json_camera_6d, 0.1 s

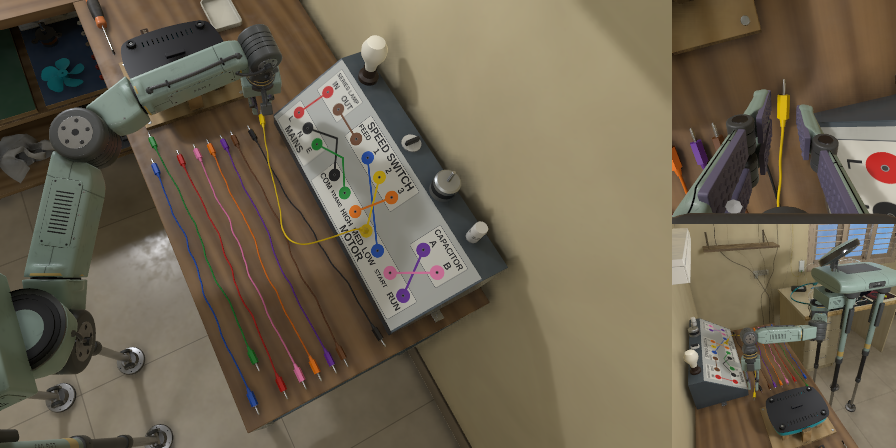R -184 -298 1126, -15 16 98, 97 -18 18, 21. Base. Camera 1008, 10 -39 -91
{"arm": {"position": [-0.184, -0.298, 1.126], "rotation": [-0.202, -0.971, 0.129, 0.968, -0.178, 0.178], "gripper": 0.021}, "base": [0.000, 0.000, 0.000]}

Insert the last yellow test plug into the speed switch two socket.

{"arm": {"position": [-0.184, -0.295, 1.130], "rotation": [-0.194, -0.972, 0.130, 0.970, -0.170, 0.175], "gripper": 0.021}, "base": [0.000, 0.000, 0.000]}
